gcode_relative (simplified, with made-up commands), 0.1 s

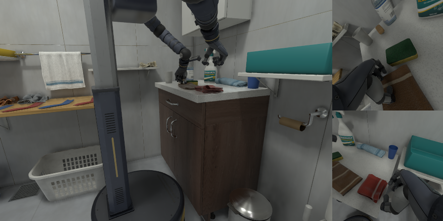R 368 -152 993, -4 43 -90, 99 -8 -8, 18, tips 17 24 106, 17 70 108, 7 43 74, -10 41 66, -22 39 60. L 427 218 868, -1 -9 -100, -19 -98 9, 25, tips 17 -19 106, 17 -74 108, 7 -43 74, -10 -40 66, -22 -39 59. Base. Camera -162 -812 1000, 38 89 -26, 91 -41 -3

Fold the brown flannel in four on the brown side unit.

T2 G91 G1 X0.1 Y-0.4 Z-1.0 A0.0 B0.0 C0.0 S25.0
